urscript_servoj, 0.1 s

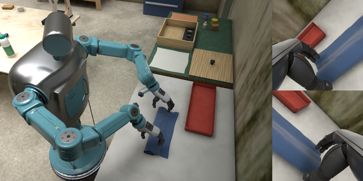R joints 106 27 -101 94 -124 68 -104, 623 -100 63, 0 0 -100, 100 -1 0, 66, tips 15 6 124, 21 87 125, 4 88 125. L joints 86 29 -73 94 44 -82 62, 622 114 61, 0 0 -100, -100 0 0, 66, tips 15 -6 125, 21 -87 125, 4 -88 125. Torso joints 210. Base. Camera 723 -630 962, -23 66 -72, 95 32 0
servoj([1.8512, 0.4786, -1.7547, 1.6331, -2.1602, 1.1896, -1.8131]) # right
rq_move(79) # right
set_thumb([0.015, 0.006, 0.124]) # right
set_index([0.021, 0.087, 0.125]) # right
set_middle([0.004, 0.088, 0.125]) # right
servoj([1.5037, 0.5017, -1.2788, 1.6471, 0.7668, -1.4242, 1.0826]) # left
rq_move(79) # left
set_thumb([0.015, -0.006, 0.125]) # left
set_index([0.021, -0.087, 0.125]) # left
set_middle([0.004, -0.088, 0.125]) # left
set_torso([0.210])
set_base([0.000, 0.000, 0.0000])

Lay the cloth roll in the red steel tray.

servoj([1.8385, 0.4470, -1.7570, 1.6081, -2.1695, 1.1888, -1.8024]) # right
rq_move(81) # right
set_middle([0.004, 0.088, 0.126]) # right
servoj([1.4919, 0.5225, -1.2773, 1.6472, 0.7655, -1.4046, 1.0692]) # left
rq_move(78) # left
set_thumb([0.015, -0.005, 0.124]) # left
set_index([0.021, -0.088, 0.125]) # left
